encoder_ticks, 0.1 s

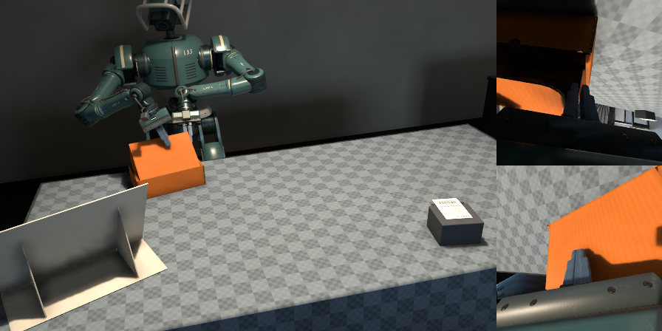R joints 63 30 -55 99 71 -90 56, 506 -74 167, 18 34 -92, 5 -94 -34, 0. L joints 82 18 -100 122 32 -94 -74, 436 9 134, 71 -3 -70, 1 100 -3, 5. Torso joints 342. Base. Camera 2188 -45 853, -89 14 -44, 19 98 -6
2766,2390,1423,3169,2853,1026,2688,0,2975,2255,909,3431,2414,975,1205,5,342,0,0,2048

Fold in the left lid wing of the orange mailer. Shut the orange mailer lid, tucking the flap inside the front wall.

2747,2399,1419,3185,2843,1037,2693,0,2963,2247,889,3401,2406,987,1195,7,342,0,0,2048
